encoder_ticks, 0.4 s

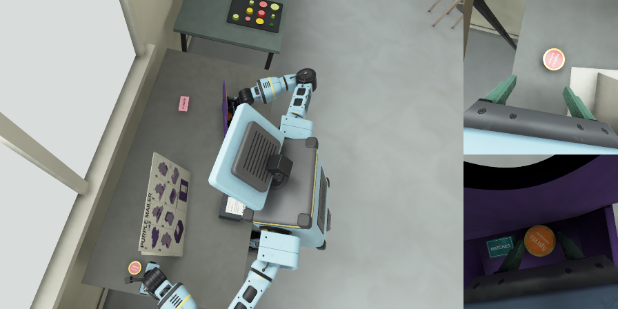R joints 117 105 -113 127 71 -51 11, 349 -470 24, 33 9 -94, 27 -96 0, 67. L joints 107 72 -86 102 74 -67 33, 545 434 85, 33 1 -94, 0 -100 -1, 94. Torso joints 390. Base. Camera 304 382 1464, -1 -40 -92, -98 -19 9
3375,3243,763,3490,2859,1471,2170,67,3265,2867,1065,3207,2892,1281,2424,94,390,0,0,2048

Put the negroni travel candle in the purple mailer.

3375,3242,763,3490,2860,1471,2170,67,3254,2839,1067,3155,2923,1308,2308,84,390,0,0,2048
